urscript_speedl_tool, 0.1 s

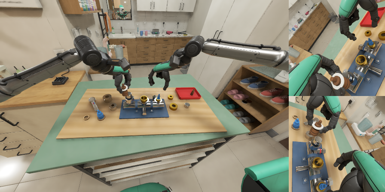R 75 280 396, 0 100 0, -79 0 61, 56, tips 15 11 124, 24 82 126, 6 82 125, -10 40 66, -21 39 59. L -92 279 365, 1 100 0, -41 1 -91, 26, tips 15 -25 124, 24 -66 125, 7 -66 125, -10 -42 56, -22 -41 51. Base. Head -11 36. Camera 1333, 1 67 75, 100 -2 0

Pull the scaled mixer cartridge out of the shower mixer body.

speedl(in_tool([0.103, 0.114, 0.038, 0.02, 0.00, 0.28]), a=5) # right
rq_move(106) # right
set_thumb([0.000, 0.000, 0.000]) # right
set_index([0.000, 0.000, 0.000]) # right
set_middle([0.000, 0.000, 0.000]) # right
set_ring([0.000, 0.000, 0.000]) # right
set_little([0.000, 0.000, 0.000]) # right
speedl(in_tool([-0.157, 0.141, 0.080, 0.00, 0.00, 0.00]), a=5) # left
rq_move(225) # left
set_thumb([0.001, 0.012, 0.006]) # left
set_index([0.000, 0.000, 0.000]) # left
set_middle([0.000, 0.000, 0.000]) # left
set_ring([-0.002, -0.003, 0.012]) # left
set_little([0.000, 0.000, 0.000]) # left
set_base([0.000, 0.000, 0.00])
set_head([0.00, 0.00])
